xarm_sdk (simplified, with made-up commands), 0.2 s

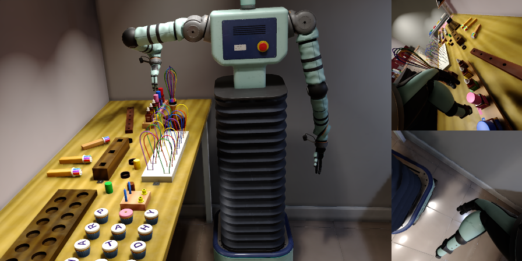R 56 -335 555, -67 24 -70, 64 -27 -72, 81, tips 13 -10 103, 18 89 104, 3 90 105. L 229 482 970, 3 0 -100, 99 15 3, 52, tips 13 -7 104, 20 -71 106, 5 -71 105. Base. Camera -1933 83 1588, 92 9 -37, 7 -100 -6
right.set_servo_cartesian([55.9, -334.7, 554.8, -134.3, 1.6, 68.5])
right.set_gripper_position(850)
right.move_thumb(12.6, -10.4, 103.3)
right.move_index(17.8, 89.0, 104.3)
right.move_middle(3.4, 89.7, 105.3)
left.set_servo_cartesian([229.1, 482.2, 970.4, 178.3, 0.3, 98.9])
left.set_gripper_position(549)
left.move_thumb(12.9, -6.8, 104.4)
left.move_index(19.9, -71.4, 105.5)
left.move_middle(5.1, -71.5, 105.3)
base.move(0.0, 0.0, 0.0)

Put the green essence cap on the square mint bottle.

right.set_servo_cartesian([55.9, -334.6, 554.8, -134.4, 1.5, 68.5])
right.move_thumb(12.6, -10.3, 103.3)
right.move_middle(3.4, 89.6, 105.3)
left.set_servo_cartesian([229.4, 482.0, 973.0, 180.0, 0.1, 98.9])
left.set_gripper_position(545)
left.move_thumb(13.1, -6.9, 104.4)
left.move_index(19.8, -71.4, 105.5)
left.move_middle(5.1, -71.6, 105.3)
base.move(-0.1, 0.0, 0.0)
